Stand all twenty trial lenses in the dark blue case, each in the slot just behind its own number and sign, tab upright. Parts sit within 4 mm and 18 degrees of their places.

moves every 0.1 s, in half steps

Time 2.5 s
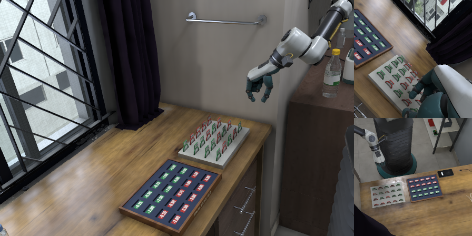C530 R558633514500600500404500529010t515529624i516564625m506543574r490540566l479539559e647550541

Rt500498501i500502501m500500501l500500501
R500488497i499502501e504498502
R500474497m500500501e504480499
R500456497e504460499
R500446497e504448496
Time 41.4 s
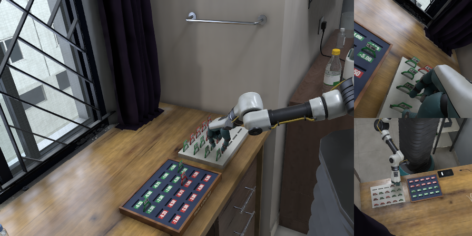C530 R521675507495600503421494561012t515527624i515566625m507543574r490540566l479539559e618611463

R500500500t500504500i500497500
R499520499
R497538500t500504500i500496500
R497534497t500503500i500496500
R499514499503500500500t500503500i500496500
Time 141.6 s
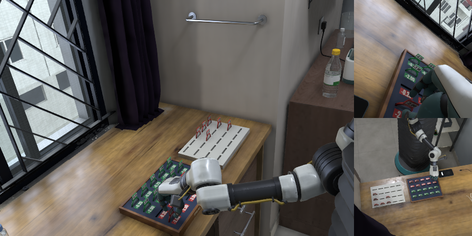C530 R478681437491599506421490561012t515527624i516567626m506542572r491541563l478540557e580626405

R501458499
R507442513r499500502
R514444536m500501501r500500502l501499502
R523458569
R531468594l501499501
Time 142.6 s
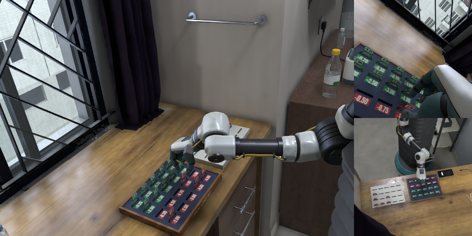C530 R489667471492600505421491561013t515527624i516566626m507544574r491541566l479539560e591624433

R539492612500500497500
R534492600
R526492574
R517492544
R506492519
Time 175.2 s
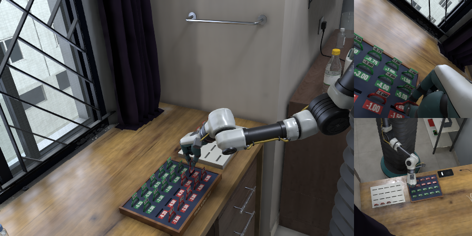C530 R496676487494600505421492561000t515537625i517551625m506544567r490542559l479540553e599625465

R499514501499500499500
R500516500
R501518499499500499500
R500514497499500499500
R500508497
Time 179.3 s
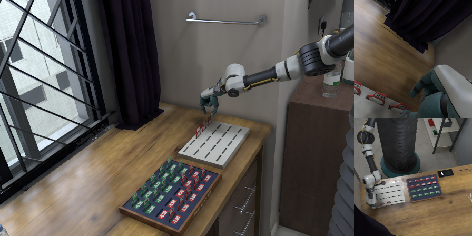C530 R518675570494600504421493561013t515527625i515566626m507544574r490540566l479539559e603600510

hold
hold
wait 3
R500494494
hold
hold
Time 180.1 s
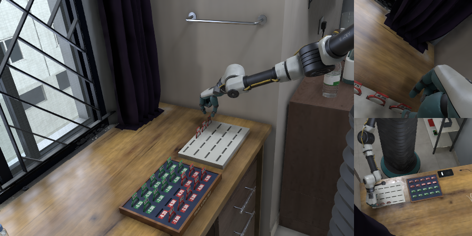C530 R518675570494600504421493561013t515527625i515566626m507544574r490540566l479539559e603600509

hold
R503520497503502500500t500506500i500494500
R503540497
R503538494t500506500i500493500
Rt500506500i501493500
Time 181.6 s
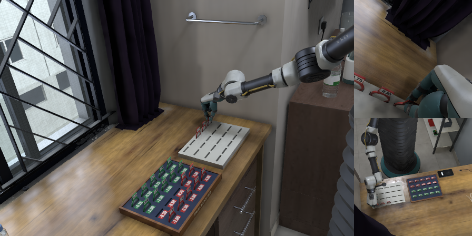C530 R518680570494600505422492562000t515538625i517552626m507544570r490540562l479540556e598603505

R502442496m500500497r500501497
R502430490m500500497l500501498
R494428473
R487440451
R474458423
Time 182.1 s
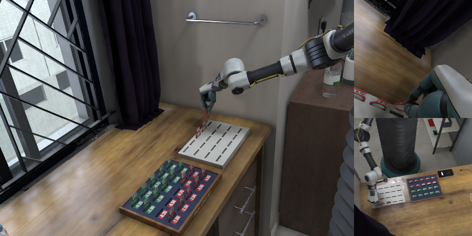C530 R516665564494600506422492562000t515538625i517552626m507544567r490541559l479541554e609596514

R466476403
R461490391
R461494391
R461496391
R461498391
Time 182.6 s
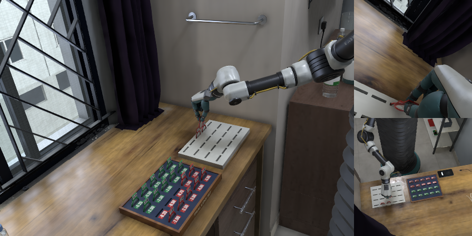C530 R507664539494600505422492562000t515538625i517552626m507544566r490541559l479541554e609604507

R461498391
R461498391
R460496390
R460496390
R461498391
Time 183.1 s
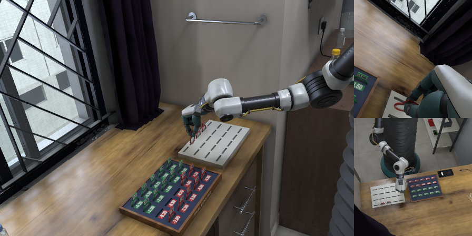C530 R497664512494600505422492562000t515538625i517552626m507544566r490541559l479541554e601617489

R462498393
R462498393
R462496393
R461496391t502508498i500493498r499501499
R461498391
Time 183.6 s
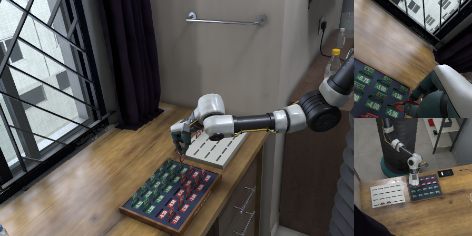C530 R488664486494600505422492562000t515538625i517552626m507544566r490541559l479541553e591622466

R461498391499498501500
R464498391
R464500391
R464506394
R469524411
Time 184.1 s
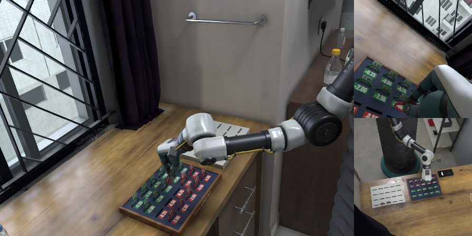C530 R478665460494600505421492561000t516538625i517551626m507544566r490542559l479541553e582620445

R477540434
R488548461
R496542481500500500500
R502526493
R503508497
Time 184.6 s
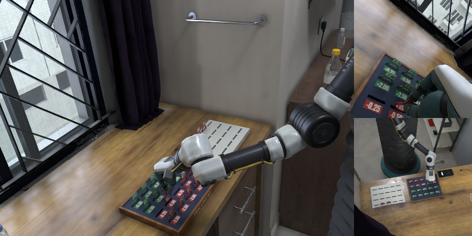C530 R475675453494600505421492561000t516538625i517551626m507544566r490542559l479541553e578616439

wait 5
R501496501
hold
hold
hold
R503500500
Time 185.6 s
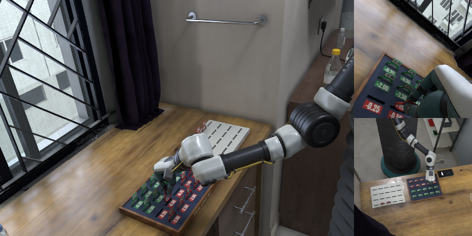C530 R475675454494600505421492561000t516538625i517551626m507544566r490542559l479541553e578616439

R503504500
R501508501
R499510501
R499514501499500499500
R500516500497500497500
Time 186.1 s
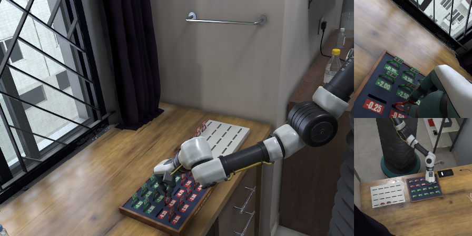C530 R475678454495600504421493561000t516538625i517551626m507544566r490542559l479541553e576616440

R501516499
R501514499499500499500
R501508499
hold
hold
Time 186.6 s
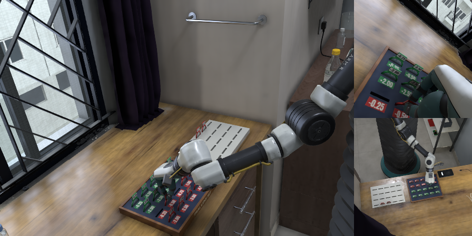C530 R475681454496600503421495561000t516538625i517551626m507544566r490542559l479541553e575615440

hold
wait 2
R503498497
Rt501510497i501494498
hold
hold
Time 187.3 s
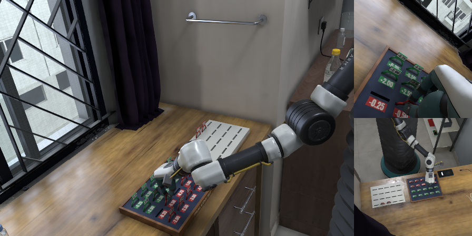C530 R475681454496600503421495561000t515538625i517551626m507544566r490542559l479541553e575615440

Rt501505499i501497499
Rt501500500i500501500
Rt500498500i499502501
Rt500496500i499505501
Rt500491499i498514500m500500502r500500502l500499501
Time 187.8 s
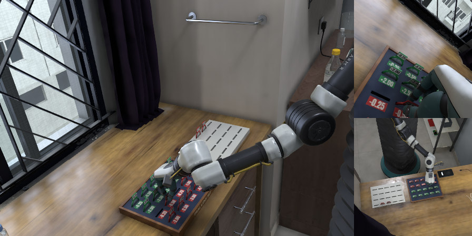C530 R475681454496600503421495561000t515535625i516554626m507544567r490542559l479541553e575615440

Rt500488499i498516499m500500505l500499504
Rt500494499i499511499m500500502
Ri500504500m500500502r500500502l501499504
Rm500500502r500500502
Rt500501500r500500502l500500502
R503482500r500500502l500500501
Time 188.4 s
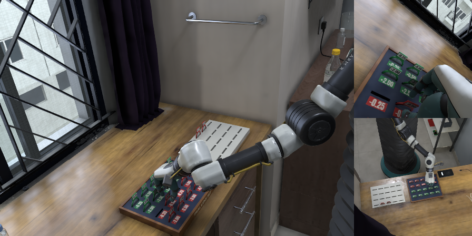C530 R475681454496600503421495561013t515527624i515566626m507544571r490541563l479539559e575615440

R503458500m499500502r500500502l500500501
R507442513
R514444536m500500502
R526460566r500499501
R534474589m500500501
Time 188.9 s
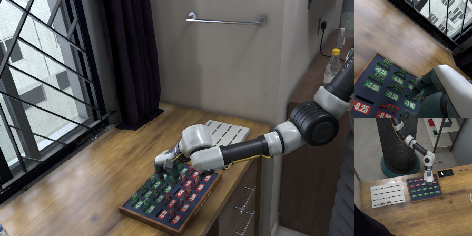C530 R477671460496600503421495561013t515527624i515566626m506544574r490541565l478539560e579618444

R539486603r500499501
R538492607
R538496604
R539498606
R539498606
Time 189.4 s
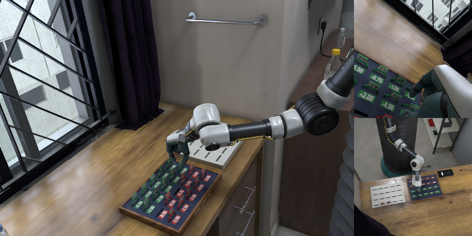C530 R486670486496600503421495561012t515527624i515566626m506543574r490540566l478539560e588622463

R539496606501500501500
R539496606
R541498605
R539496606
R539496606
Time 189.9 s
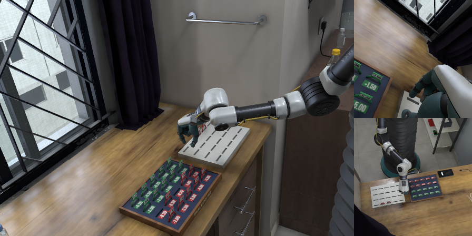C530 R495670512495600503421494561012t515527624i515566626m506543574r490540566l478539560e597618483

R539496606
R539498606
R538498604501500501500
R538496604
R539500606
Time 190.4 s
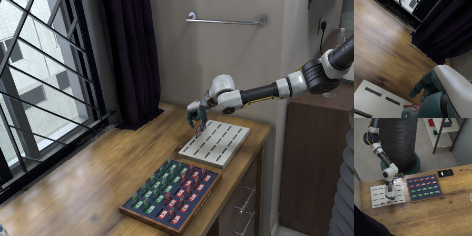C530 R505670539495600504421494561012t515527624i515566626m506543574r490540566l478539560e604609501

R539502606
R534510592
R525520564
R514522536501502501500
hold
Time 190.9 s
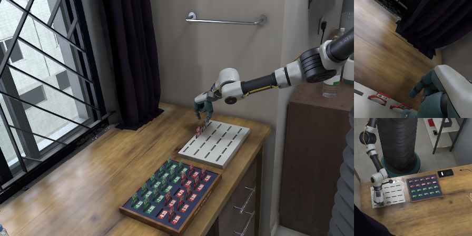C530 R511674558494600503421493561012t515527624i515566626m506543574r490540566l478539560e603604506

hold
hold
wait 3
R500496497
hold
hold
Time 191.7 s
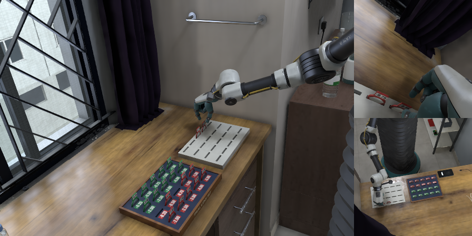C530 R511675559494600504422493562012t515527624i515566626m506543574r490540566l478539560e602604505

R499518499501498499500t500504500i500494500
R499538499
R499536496i500494499
Rt500503500i501493499
Rt500503500i501495500
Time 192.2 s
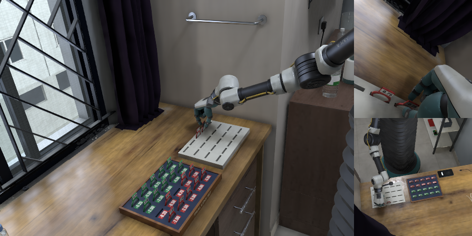C530 R511681559495600504421493561005t516531624i516559625m506544574r490540566l478539560e597606501

Rt499503500
Rt499504500i500496500
Ri500495500
Rt500504500i500495500
Rt500504500
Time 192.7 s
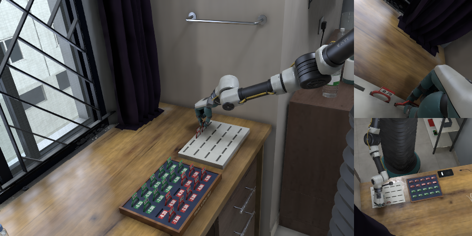C530 R511681559495600504421493561000t515536624i516553626m506544574r490540566l478539560e597606501

Rt500501500
R503494497t501504499i501494498m500500499r500500499l501500499
R503482497t501505498i501493498m500500497r500500497l501500497
R500466497t501506498i501492498
R500444497m500500497r500500497
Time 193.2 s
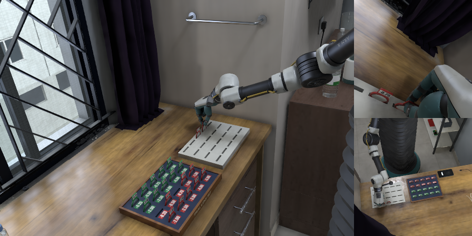C530 R511678559495600505421493561000t515537624i517551626m506544572r490540563l479539557e599606503

R499430490i501494498m500500497r500500497l500500498
R495430474m500500497l500500498
R486442453
R474460426m500500497r500501498l500501498
R466476403
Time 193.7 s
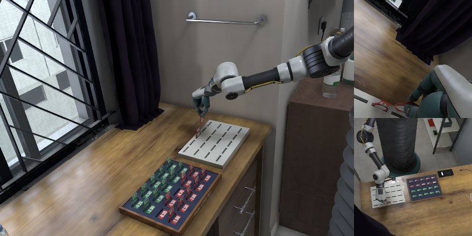C530 R508665551494600505421493561000t515537624i517551626m506544568r490540560l479539555e606602509

R462490390
R460494390
R461496391
R461496391
R461498391
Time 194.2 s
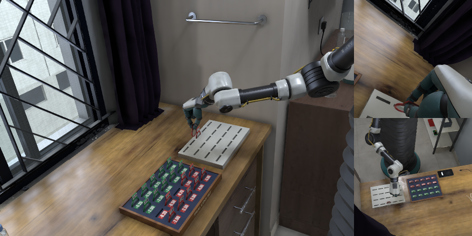C530 R499664525495600505421493561000t515537624i517551626m506544566r490541559l478540554e601613495

R461498391
R462498390
R462498390
R461498391
R462498393
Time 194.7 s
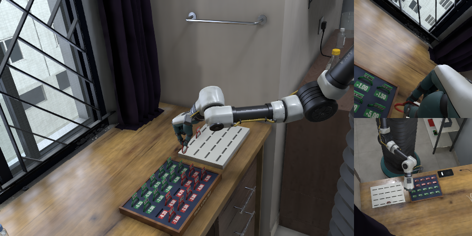C530 R489664499495600505421493561000t515537624i517551626m506544566r490541559l478540554e592620473

R462496393
R464496391499500501500
R462496393
R464498391
R462498390
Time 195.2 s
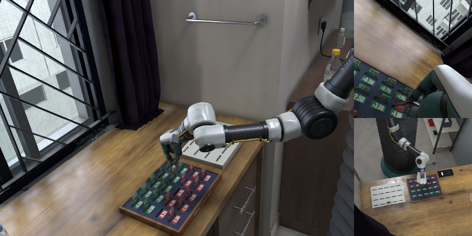C530 R480664473494600504421493561000t515537624i517551625m506544566r490541559l478540554e582620452

R464498391
R462500390
R465506396
R470524413
R478540433
